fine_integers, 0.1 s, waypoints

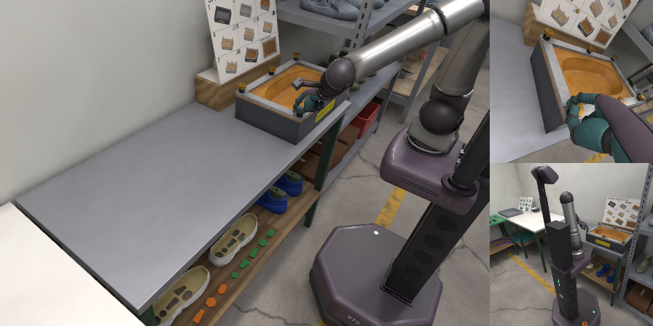R 401 200 950, 0 0 -100, 72 -70 0, 0, tips 33 78 95, 36 106 122, 5 40 64, -10 38 58, -22 38 54. Base. Camera 58 1065 1509, 42 -64 -64, -81 -59 7
40121,19958,94974,-28924,-12247,-63,0,3303,7809,9475,3631,10580,12198,544,4010,6421,-960,3780,5842,-2218,3778,5435,0,0,0

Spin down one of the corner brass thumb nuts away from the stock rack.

38506,18778,94974,-29053,-12055,-50,0,3312,7821,9483,2940,11199,12038,541,3973,6444,-969,3781,5911,-2204,3783,5426,19,-11,-10
